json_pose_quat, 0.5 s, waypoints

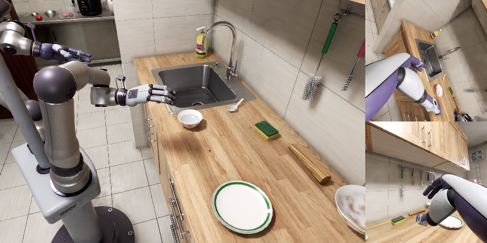R 402 -341 244, 80 -40 -45, 1 -74 68, 57, tips 17 15 137, 26 89 138, 5 88 138, -15 89 134. L 263 85 311, 47 -87 -17, -75 -49 44, 106, tips 17 12 136, 28 -115 137, 5 -116 138, -18 -116 134. Camera -81 -943 738, 54 58 -62, 74 -68 1
{"right": {"position": [0.402, -0.341, 0.244], "rotation": [0.322, 0.835, 0.166, 0.414], "gripper": 0.057, "thumb": [0.017, 0.015, 0.137], "index": [0.026, 0.089, 0.138], "middle": [0.005, 0.088, 0.138], "ring": [-0.015, 0.089, 0.134]}, "left": {"position": [0.263, 0.085, 0.311], "rotation": [0.447, 0.728, -0.231, 0.465], "gripper": 0.106, "thumb": [0.017, 0.012, 0.136], "index": [0.028, -0.115, 0.137], "middle": [0.005, -0.116, 0.138], "ring": [-0.018, -0.116, 0.134]}}

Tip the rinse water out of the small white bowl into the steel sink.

{"right": {"position": [0.461, -0.275, 0.177], "rotation": [0.274, 0.882, 0.263, 0.281], "gripper": 0.040, "thumb": [0.017, 0.023, 0.137], "index": [0.025, 0.078, 0.137], "middle": [0.005, 0.080, 0.138], "ring": [-0.015, 0.081, 0.134]}, "left": {"position": [0.263, 0.084, 0.312], "rotation": [0.448, 0.728, -0.231, 0.465]}}
